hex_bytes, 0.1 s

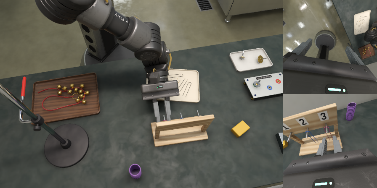R 54 621 247, 12 50 -86, -99 0 -14, 20. L 180 281 700, 0 100 0, -57 0 -82, 110. Camera 669, -2 87 48, 100 2 0

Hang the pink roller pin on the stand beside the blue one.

800800800800800800CB3800800800800800800000
